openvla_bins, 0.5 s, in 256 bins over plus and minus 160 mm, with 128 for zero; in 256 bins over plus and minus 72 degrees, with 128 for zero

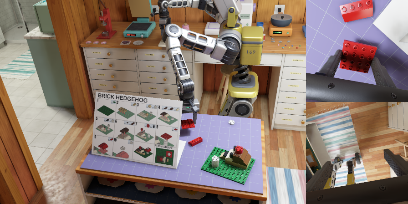R 83 -463 2146, 8 84 54, 24 -55 80, 110. L 171 102 1558, 8 83 55, -99 13 -6, 63. Base. Camera 1019, -8 -83 -55

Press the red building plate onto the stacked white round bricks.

128 128 128 128 128 128 255 181 163 43 132 168 155 122 128 128 128
